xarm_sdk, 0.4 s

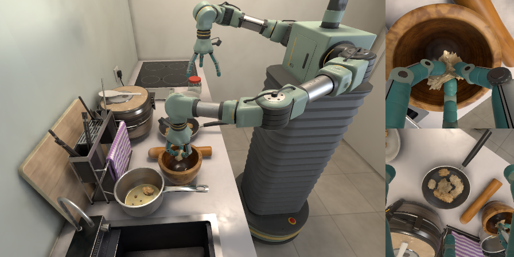R 514 -91 328, 0 0 -100, 0 100 0, 142, tips 0 -82 147, 71 41 147, -71 41 147. L 636 255 130, 0 -14 -99, -24 -96 13, 14, tips 0 15 145, 14 -7 145, -13 -7 145. Camera 622 831 689, -5 -79 -61, -100 7 0
right.set_servo_cartesian([513.7, -91.0, 327.7, -180.0, -0.1, -180.0])
right.set_gripper_position(850)
right.move_thumb(0.0, -81.8, 146.7)
right.move_index(70.7, 40.8, 146.7)
right.move_middle(-70.7, 40.8, 146.7)
left.set_servo_cartesian([635.7, 255.0, 130.0, 172.3, -2.0, -13.7])
left.set_gripper_position(85)
left.move_thumb(0.0, 14.8, 145.2)
left.move_index(13.8, -7.3, 144.9)
left.move_middle(-13.3, -6.7, 144.9)

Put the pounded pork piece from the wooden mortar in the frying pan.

right.set_servo_cartesian([513.9, -90.8, 327.6, -180.0, -0.1, -180.0])
left.set_servo_cartesian([636.4, 256.2, 85.9, 172.3, -2.0, -13.7])
left.set_gripper_position(1)
left.move_thumb(0.0, 10.1, 143.1)
left.move_index(5.4, -3.2, 141.1)
left.move_middle(-5.5, -3.0, 141.3)
